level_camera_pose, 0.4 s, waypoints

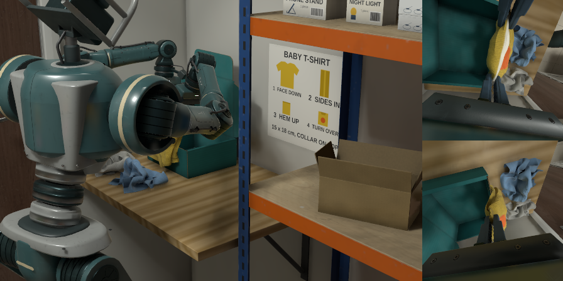R -102 572 1948, -36 91 20, -75 -15 -64, 6. L -170 572 2037, -8 98 -17, -79 -16 -59, 7. Base. Camera 754, 0 31 95, 100 1 0
R474643737464591520425485436006 L458643759492598483421484441007 B500500500

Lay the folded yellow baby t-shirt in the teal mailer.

R490664749490591541417515446004 L473663771519598503422517439005
